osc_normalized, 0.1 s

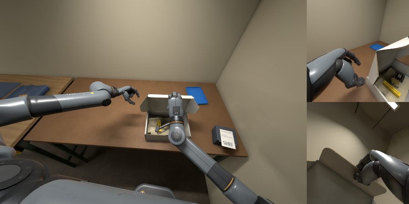R 555 -19 306, 92 10 -39, 38 5 92, 0, tips 17 37 123, 24 52 125, 6 52 124, -13 52 122. L 578 198 229, -3 -56 -82, -99 15 -7, 26, tips 17 -17 124, 26 -75 125, 6 -44 75, -13 -40 67. Base. Head 9 49. Camera 125 12 745, 65 10 -75, 15 -99 0

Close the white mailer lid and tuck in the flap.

[0.000, 0.000, 0.000, 0.000, 0.000, 0.000, 0.99, 0.000, 0.000, 0.000, 0.000, 0.000, 0.000, 0.000, 0.000, 0.000, 0.000, 0.000, 0.000, 0.000, 0.000, 0.000, 0.000, 0.000, 0.000, 0.47, 0.000, 0.000, 0.000, 0.000, 0.000, 0.000, 0.000, 0.000, 0.000, 0.000, 0.000, 0.000, 0.000, 0.000, 0.000, 0.000, 0.000]
